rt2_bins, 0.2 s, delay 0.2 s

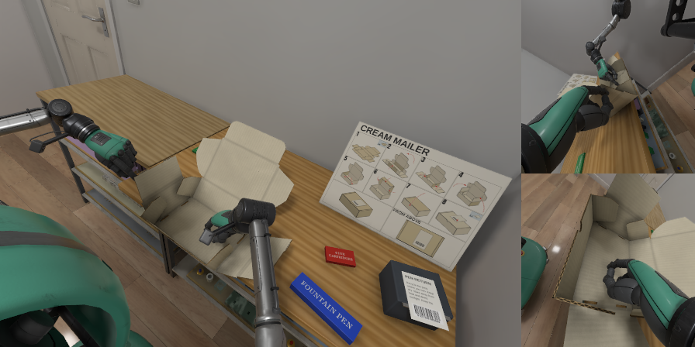R 426 -89 777, -3 -9 -100, 31 95 -9, 0, tips 33 78 94, 29 110 122, 6 40 64, -10 37 59, -22 37 55. L 390 230 860, 28 -32 -90, -5 93 -35, 0, tips 32 -78 95, 29 -111 122, 6 -40 64, -10 -37 58, -22 -38 55. Base. Camera 103 -330 1354, 70 36 -62, 55 -82 14

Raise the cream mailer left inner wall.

0 128 128 128 128 128 128 255 128 128 128 128 128 127 128 128 128 128 128 128 128 128 128 132 153 118 126 137 124 255 128 128 128 128 130 129 128 128 128 128 128 128 128 128 128 128 128 128
